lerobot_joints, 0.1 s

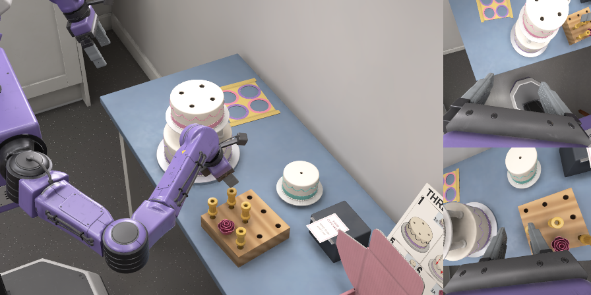R joints 79 69 102 113 52 79 22, 556 -269 152, 45 15 -88, 4 -99 -15, 46. L joints 137 62 80 132 83 99 15, 379 146 333, 32 -18 -93, -43 -90 2, 94. Torso joints 666. Base. Camera -41 -1410 1474, 33 65 -69, 89 -45 1
{"right_j1.pos": 78.7, "right_j2.pos": 69.2, "right_j3.pos": 101.8, "right_j4.pos": 112.6, "right_j5.pos": 52.0, "right_j6.pos": 79.3, "right_j7.pos": 22.3, "right_grip.pos": 49, "left_j1.pos": 137.4, "left_j2.pos": 61.5, "left_j3.pos": 79.7, "left_j4.pos": 131.8, "left_j5.pos": 83.0, "left_j6.pos": 99.1, "left_j7.pos": 15.3, "left_grip.pos": 100, "t1.pos": 666.0, "forward.pos": 0.0, "left.pos": 0.0, "turn_left.pos": 0.0}

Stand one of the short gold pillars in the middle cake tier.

{"right_j1.pos": 80.8, "right_j2.pos": 67.4, "right_j3.pos": 98.6, "right_j4.pos": 109.5, "right_j5.pos": 48.2, "right_j6.pos": 83.4, "right_j7.pos": 14.5, "right_grip.pos": 49, "left_j1.pos": 138.2, "left_j2.pos": 61.2, "left_j3.pos": 79.7, "left_j4.pos": 132.2, "left_j5.pos": 82.7, "left_j6.pos": 100.3, "left_j7.pos": 14.8, "left_grip.pos": 100, "t1.pos": 666.0, "forward.pos": 0.0, "left.pos": 0.0, "turn_left.pos": 0.0}
